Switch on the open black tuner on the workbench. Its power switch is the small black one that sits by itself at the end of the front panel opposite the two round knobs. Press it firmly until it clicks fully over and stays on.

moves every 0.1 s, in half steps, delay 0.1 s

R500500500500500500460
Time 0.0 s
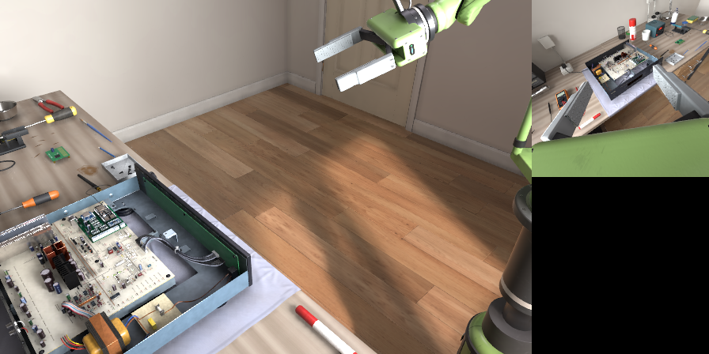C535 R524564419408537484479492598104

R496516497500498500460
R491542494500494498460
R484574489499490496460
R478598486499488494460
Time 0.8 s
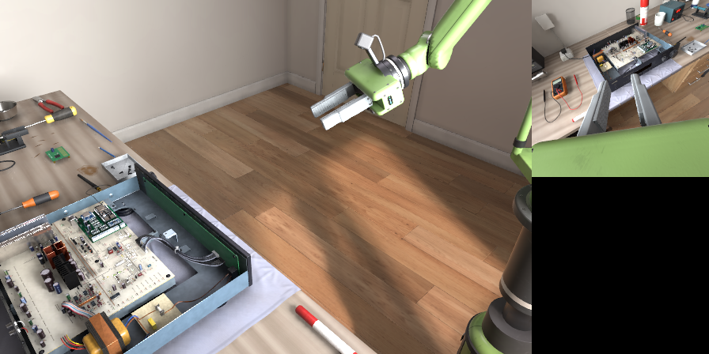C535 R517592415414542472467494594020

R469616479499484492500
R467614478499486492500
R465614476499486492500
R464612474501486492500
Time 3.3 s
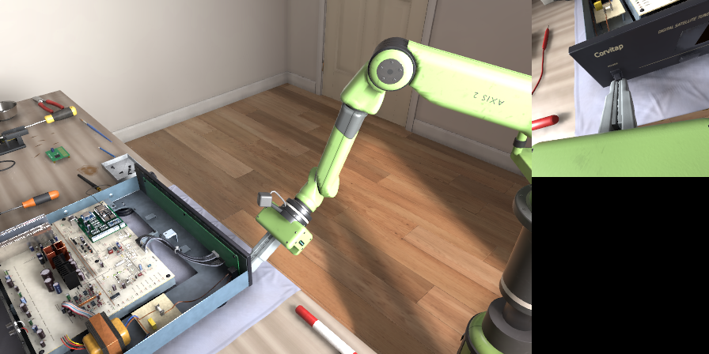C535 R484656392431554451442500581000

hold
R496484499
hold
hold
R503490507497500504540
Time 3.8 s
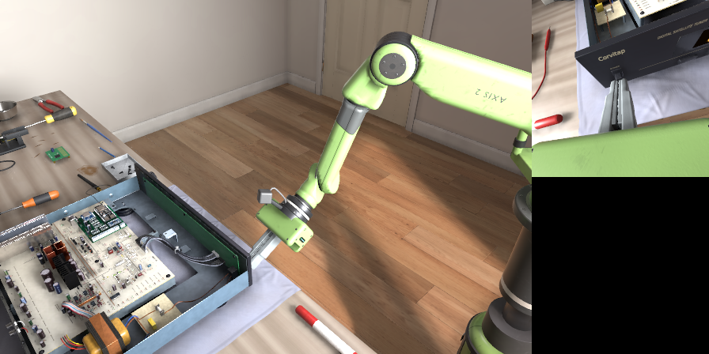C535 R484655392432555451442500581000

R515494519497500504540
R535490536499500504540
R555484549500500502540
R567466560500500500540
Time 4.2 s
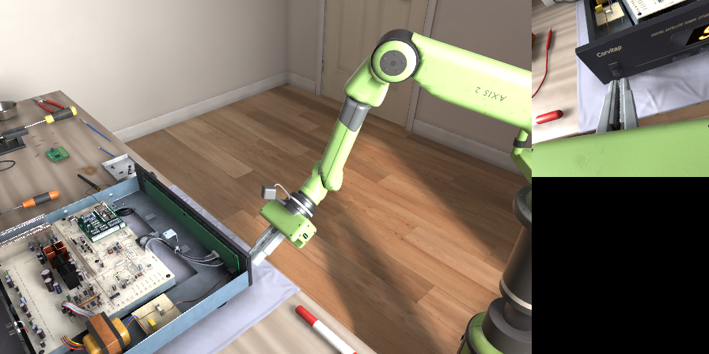C535 R487654395431553451442500581009

R571448562500500500540
R567432560500500500540
R560424552500498500540
R546430542500498500540
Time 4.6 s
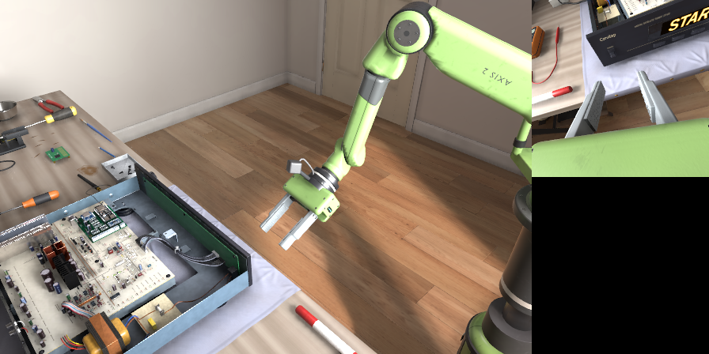C535 R499645406431553451442500582061

R534444530500500500529
R518470513
R507486505
hold
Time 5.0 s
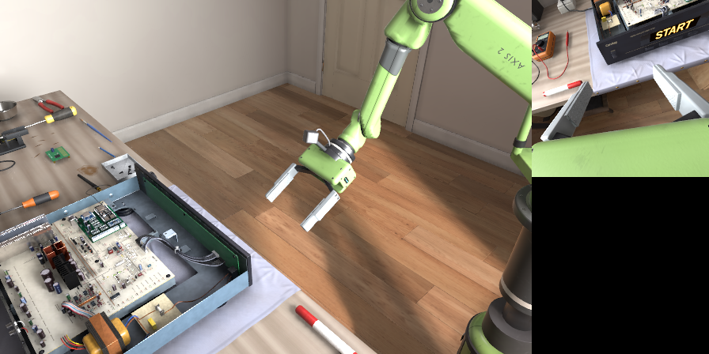C535 R507634412431553451442500582104

hold
hold
hold
hold
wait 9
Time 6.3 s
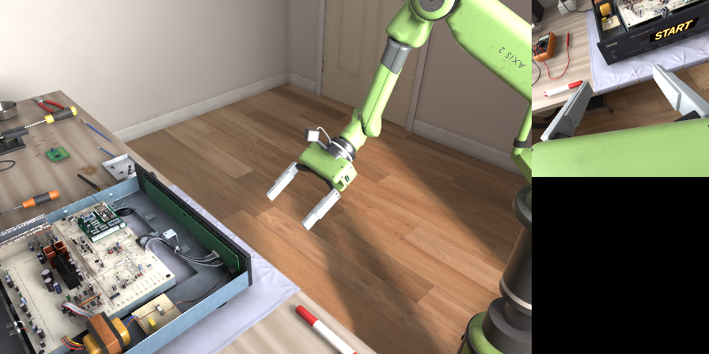C535 R506634412431553451442500581104

hold
hold
hold
hold
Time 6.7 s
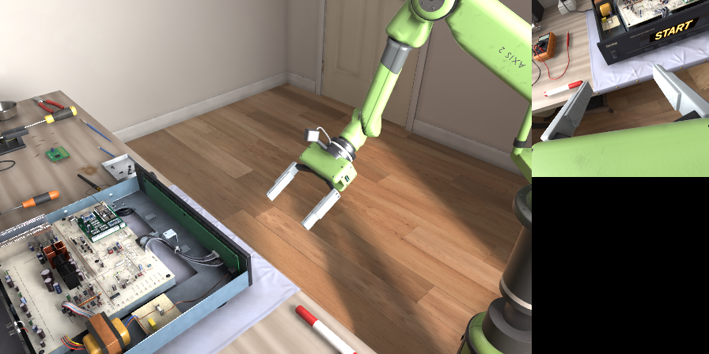C535 R506634412431553451442500581104

done
